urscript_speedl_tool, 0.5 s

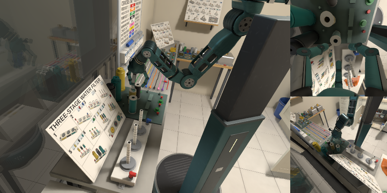R -8 499 831, 0 100 0, 72 0 -69, 62, tips 0 -39 152, 34 19 152, -34 20 152. Base. Camera 697, 5 56 82, 100 -9 0

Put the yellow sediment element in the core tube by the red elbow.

speedl(in_tool([0.086, -0.133, 0.093, 0.00, -0.01, 0.51]), a=5)
rq_move(148)
set_thumb([0.000, 0.000, 0.000])
set_index([0.000, 0.000, 0.000])
set_middle([0.000, 0.000, 0.000])
set_base([0.000, 0.000, 0.000])
